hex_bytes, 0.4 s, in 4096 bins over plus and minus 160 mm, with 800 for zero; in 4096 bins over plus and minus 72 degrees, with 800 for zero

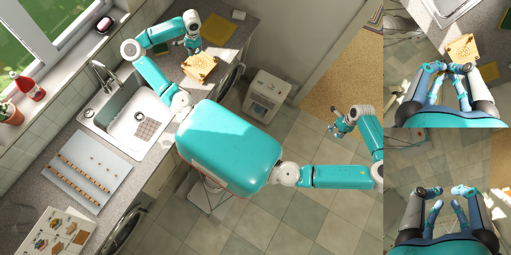R 677 1209 437, 0 100 0, 100 0 -10, 26, tips 0 -20 123, 20 0 123, 0 20 123, -20 0 123. L -20 1085 822, 1 100 1, -93 0 38, 8, tips 0 11 122, 11 0 122, 0 -11 122, -11 0 123. Base. Camera 1438, -2 93 35, 100 3 0

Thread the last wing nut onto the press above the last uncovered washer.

7F77FB7FC800800800C9F80080080080080080080080080080080080080B8037FD800800800FFF800800800800800800800800800800800800800800800
